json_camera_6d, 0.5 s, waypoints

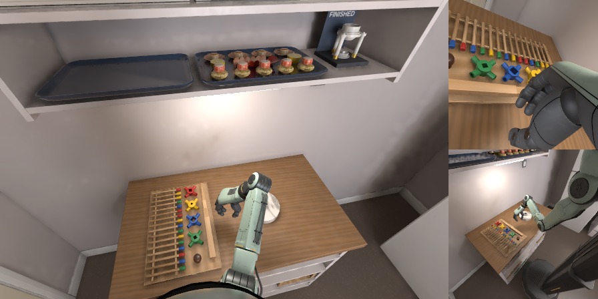R 20 289 899, 5 77 64, -93 -20 31, 34, tips 20 30 148, 31 84 150, 8 82 150, -13 48 80. Base. Head -11 43. Camera 948, 0 -73 -68
{"arm": {"position": [0.020, 0.289, 0.899], "rotation": [-0.359, 0.610, -0.706, -0.932, -0.196, 0.305], "gripper": 0.034, "thumb": [0.020, 0.030, 0.148], "index": [0.031, 0.084, 0.150], "middle": [0.008, 0.082, 0.150], "ring": [-0.013, 0.048, 0.080]}, "base": [0.000, 0.000, 0.000], "head": [-0.191, 0.752]}

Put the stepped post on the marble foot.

{"arm": {"position": [-0.061, 0.366, 0.871], "rotation": [0.178, 0.604, -0.777, -0.984, 0.124, -0.130], "gripper": 0.034, "thumb": [0.020, 0.030, 0.149], "index": [0.031, 0.083, 0.150], "middle": [0.008, 0.083, 0.150], "ring": [-0.013, 0.048, 0.081]}, "base": [0.000, 0.000, 0.000], "head": [-0.191, 0.752]}
